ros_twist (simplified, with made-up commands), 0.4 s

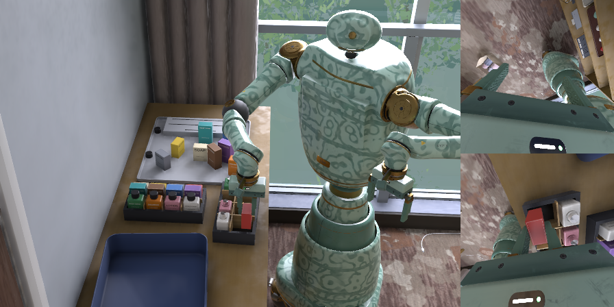R 522 13 114, 0 0 -100, 68 -73 0, 30. L 284 358 217, 0 0 -100, 0 -100 0, 110. Base. Camera 1517 1092 1352, -53 -62 -57, -76 65 0

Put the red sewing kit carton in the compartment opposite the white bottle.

right_twist: {linear: {x: -0.004, y: -0.001, z: -0.081}, angular: {x: 0.00, y: 0.00, z: 0.00}}
right_gripper: {position: 0.027}
left_twist: {linear: {x: 0.000, y: 0.000, z: 0.000}, angular: {x: 0.00, y: 0.00, z: 0.00}}
left_gripper: {position: 0.110}
cmd_vel: {linear: {x: 0.000, y: 0.000}, angular: {z: 0.000}}
